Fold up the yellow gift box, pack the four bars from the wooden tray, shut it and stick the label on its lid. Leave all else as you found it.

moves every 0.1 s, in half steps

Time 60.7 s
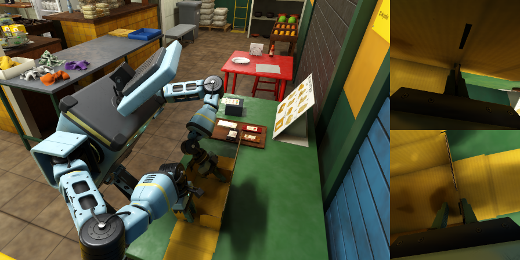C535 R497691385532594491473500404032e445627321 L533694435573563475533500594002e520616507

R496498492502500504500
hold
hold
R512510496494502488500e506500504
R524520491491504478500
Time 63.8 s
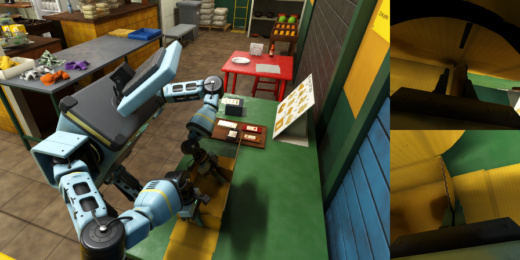C535 R506695381540591489471501404003e445630321 L533694435574563475533500595034e520616507

L500500500500500500540
L500500500500500500527
hold
hold
L494484502504498508500
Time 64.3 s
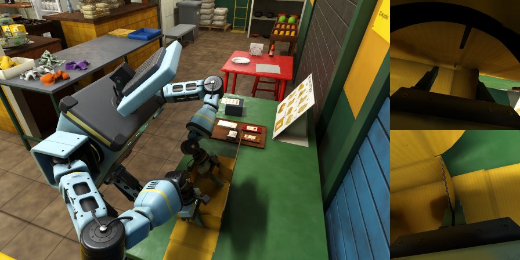C535 R506695381540591489471501404003e445630321 L533694435574563475533500595076e520616507

L484452508509496524500
L472432515507486538500
L463432523501470546500e481438535
L461444529493458546500e485460536
L463460535487448542500e489478538
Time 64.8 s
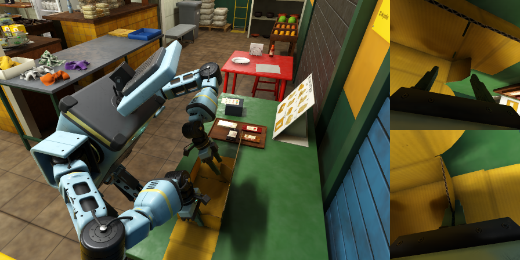C535 R506695381540591489471501404003e445630322 L525678440552585488512507599076e516603515

L465474537485444538500
L467478535485442534500
L469482535485440532500
L469486535485438530500
L471490535487436526500e493502538
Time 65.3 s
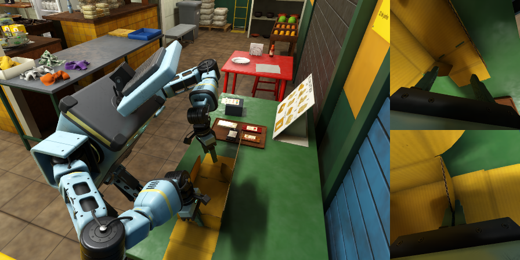C535 R506695381540591489471501404003e445630321 L515672450527596495454517587076e514603526

L475496535489434524500e491500534
L479502537491434520500e491504534
L481508537492434516500e493510532
L485526532494440512500e497514528
L489552528496452508500e503526520
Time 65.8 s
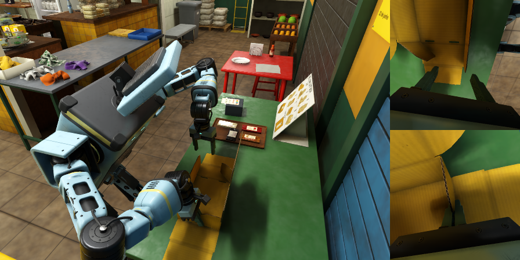C535 R506695381540591489471501404003e445629321 L509674459512599497410512542076e512605536

L504566518496468504500e506534510
L522568503498486498500e512536498
L540552491498496494500e512528490
L548528483498500492500e508510486
L549508477498502490500
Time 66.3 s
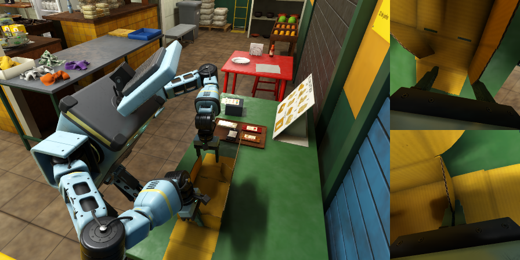C535 R506695381540591489471501404003e445630321 L516689460514599496405514528076e514612535

L549496467496502486500
L541496461496500488500
L529498455
L511502452500500504500
L489508450504500516500
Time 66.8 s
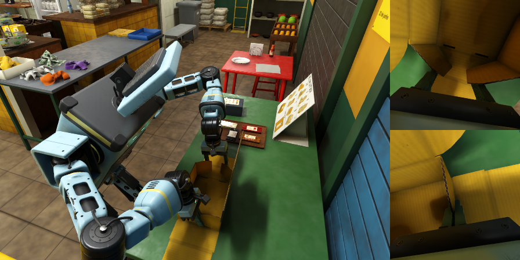C535 R506695381540591489471501404003e445630321 L525688449519598495406520528076e517612525

L475510447507500524500
L470512435509500528500e510510420
L470510429507500522500
L474506431
L483504450
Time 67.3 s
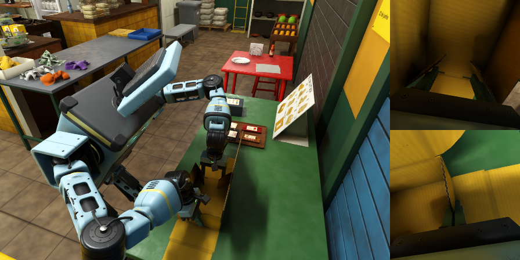C535 R506695381540591489471501404003e445630322 L518691432500600501404500529076e520616506

L493502478
hold
L502500500
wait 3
L502500500
hold
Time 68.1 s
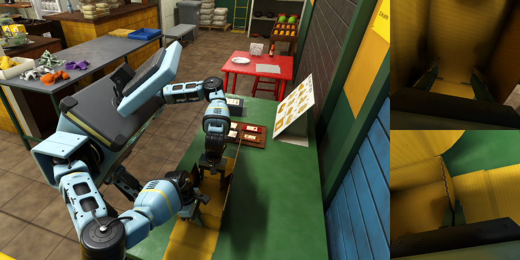C535 R506695381540591489471501404003e445630321 L517691429501600500404500529076e520616503

hold
hold
L498500492500500500532
L496500482
L493500480
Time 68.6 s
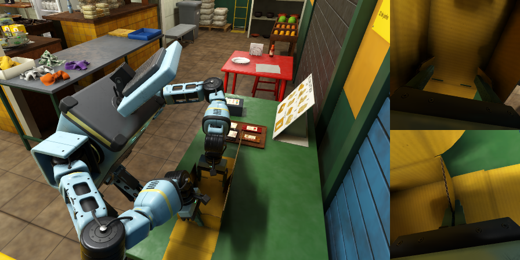C535 R506695381540591489471501404003e445630321 L517691427501600500404500529103e519616501

L496502482
L498502488
hold
L500500498
hold
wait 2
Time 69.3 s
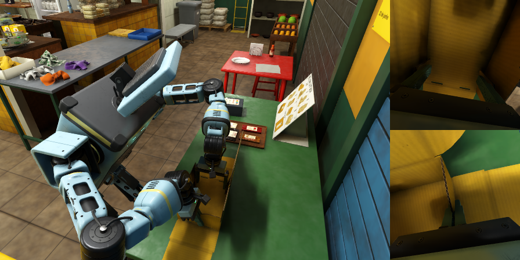C535 R506695381540591489471501404003e445630321 L516691425501600500404500529107e519617499

L505470522500500500490
L511440548500498502490e497464554
L516424566498490502460e494458576
L516426572494482504490e490466588
L516446570490466510460e489482594
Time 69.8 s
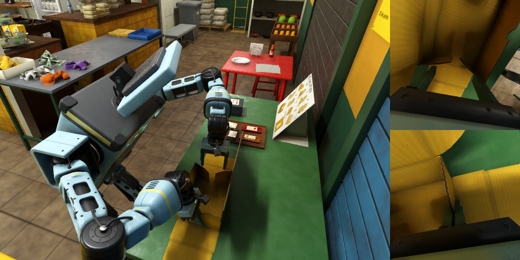C535 R506695381541591489471501404003e445630321 L519675440498600497402499519087e518609515

L516466564488452514460e486494590
L516478558486446514460e482502591
L514480556484444514460
L516482556484444514460
L518484558486446516460
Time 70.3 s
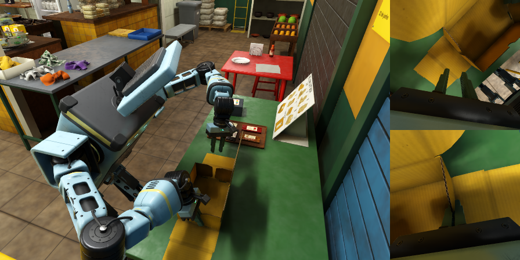C535 R506695381541591489471501404003e445630321 L523669456491597479406485469020e512610540

L520488559487446518472
L522492561487446520500e462520577
R498504500500500500500 L522498563487448524500e458522575
R498500500504500498500 L524502563485450526500e458528567
R498492500510500498500 L528506565485450528500
